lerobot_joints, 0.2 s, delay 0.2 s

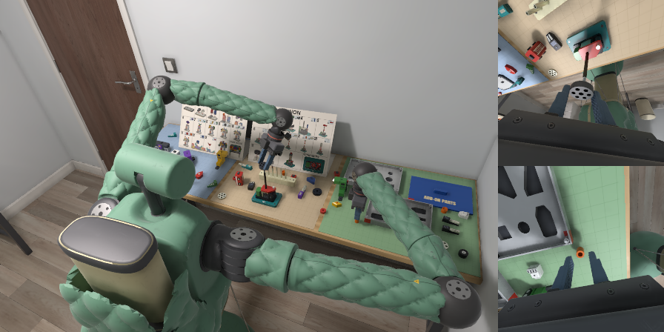R joints 68 92 -68 126 90 -89 -52, 530 -545 52, 0 0 -100, -100 8 0, 30. L joints 119 8 -107 100 135 -95 41, 564 -141 203, -34 32 -88, -67 -74 -1, 41. Torso joints 458. Camera -435 -554 1058, 71 34 -62, 36 -93 -10
{"right_j1.pos": 67.8, "right_j2.pos": 92.4, "right_j3.pos": -68.2, "right_j4.pos": 125.7, "right_j5.pos": 90.2, "right_j6.pos": -89.0, "right_j7.pos": -51.7, "right_grip.pos": 27, "left_j1.pos": 118.5, "left_j2.pos": 7.5, "left_j3.pos": -106.8, "left_j4.pos": 100.4, "left_j5.pos": 134.5, "left_j6.pos": -95.0, "left_j7.pos": 40.8, "left_grip.pos": 37, "t1.pos": 458.0}

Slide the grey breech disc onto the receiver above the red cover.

{"right_j1.pos": 67.8, "right_j2.pos": 92.4, "right_j3.pos": -68.2, "right_j4.pos": 125.7, "right_j5.pos": 90.3, "right_j6.pos": -88.9, "right_j7.pos": -51.8, "right_grip.pos": 27, "left_j1.pos": 117.9, "left_j2.pos": 7.1, "left_j3.pos": -107.0, "left_j4.pos": 100.5, "left_j5.pos": 134.0, "left_j6.pos": -94.5, "left_j7.pos": 41.1, "left_grip.pos": 30, "t1.pos": 458.0}
